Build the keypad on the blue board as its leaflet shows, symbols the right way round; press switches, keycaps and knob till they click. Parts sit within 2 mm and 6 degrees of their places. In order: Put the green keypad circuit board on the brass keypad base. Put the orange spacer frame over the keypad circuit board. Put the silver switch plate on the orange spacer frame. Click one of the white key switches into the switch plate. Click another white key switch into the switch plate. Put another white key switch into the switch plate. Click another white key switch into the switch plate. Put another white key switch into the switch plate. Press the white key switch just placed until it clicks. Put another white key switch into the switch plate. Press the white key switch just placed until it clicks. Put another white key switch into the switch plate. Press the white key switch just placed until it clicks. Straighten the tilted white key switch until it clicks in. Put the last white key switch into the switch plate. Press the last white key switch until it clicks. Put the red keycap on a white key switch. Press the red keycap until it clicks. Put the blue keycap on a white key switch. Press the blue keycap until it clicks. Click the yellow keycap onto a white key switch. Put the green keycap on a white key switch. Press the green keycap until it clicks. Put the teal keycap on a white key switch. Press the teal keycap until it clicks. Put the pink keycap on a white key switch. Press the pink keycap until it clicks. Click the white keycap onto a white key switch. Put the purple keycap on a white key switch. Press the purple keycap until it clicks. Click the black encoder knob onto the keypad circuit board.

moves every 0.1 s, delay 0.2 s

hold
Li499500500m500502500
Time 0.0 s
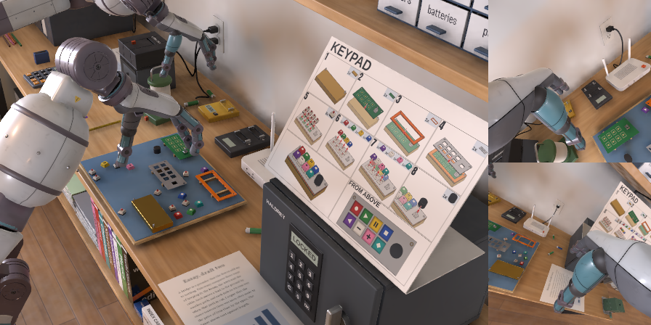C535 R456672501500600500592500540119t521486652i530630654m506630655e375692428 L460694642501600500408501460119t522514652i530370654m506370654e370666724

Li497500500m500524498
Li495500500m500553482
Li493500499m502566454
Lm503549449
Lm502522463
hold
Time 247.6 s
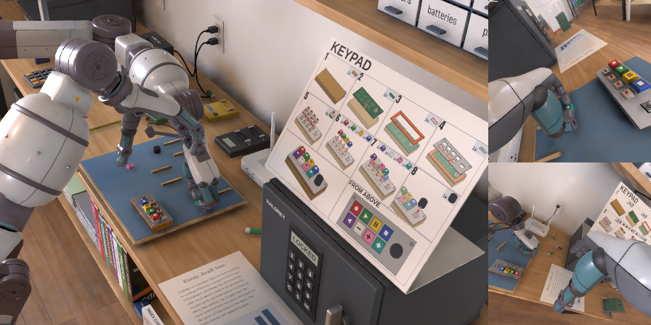C535 R456672501500600500592500540119t521486652i530630654m506630655e375692428 L473749557500600500445500583003t524460633i527428636m508446588e401687677

L486494497499499499500
L478491495497498498500m500500497
L469488494496498497500m500499497
L460486492496497497500e493495518
L458486491496497497500e493495516
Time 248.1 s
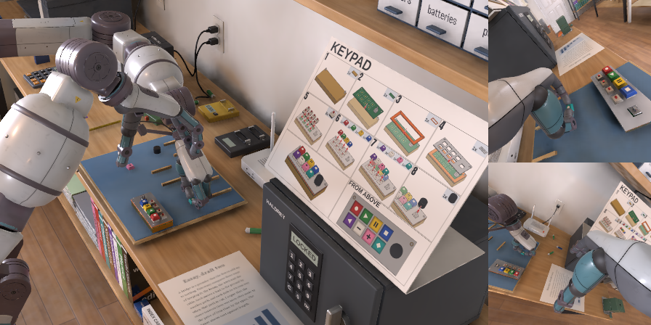C535 R456672501500600500592500540119t521486652i530630654m506630655e375692428 L467746556502600498444503583003t524460633i527428636m508446583e400686680

L460488492496497498500e493499515
L468490493496498498500e495502510
L476494495497498499500
L485496496
L493499498500500500500
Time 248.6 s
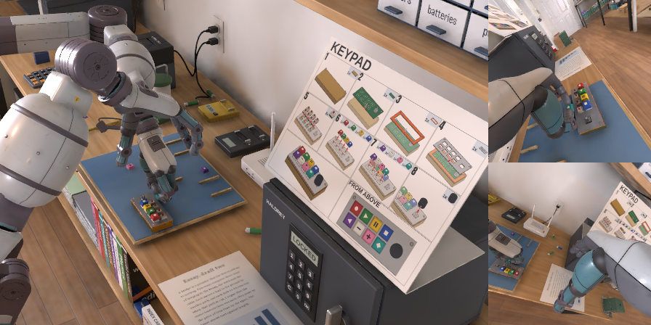C535 R456672501500600500592500540119t521486652i530630654m506630655e375692428 L447740552508599490440513579004t524460633i527428636m508445581e396685689

hold
L499501500
hold
hold
hold
L501501500500500501500
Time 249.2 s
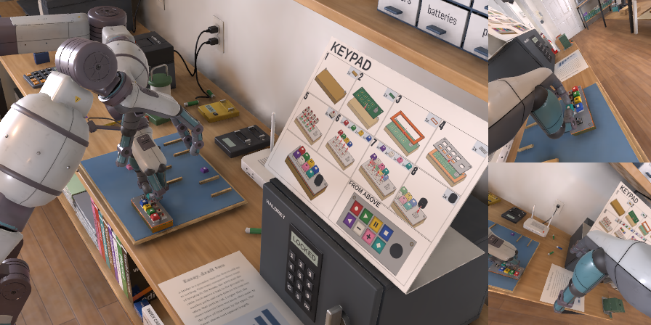C535 R456672501500600500592500540119t521486652i530630654m506630655e375692428 L443739551508599489439514578004t524460633i527428636m508445581e396686690

L501502500500500502500
L501503500
L501504500
L500505500
L500505500
L500504500
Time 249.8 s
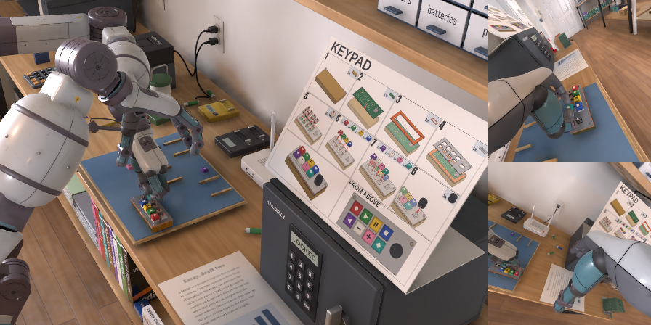C535 R456672501500600500592500540119t521486652i530630654m506630655e375692428 L443740551507599489439513578004t524460633i527428636m508445581e396686689

hold
L500501500
hold
hold
Lt500498499i500502499
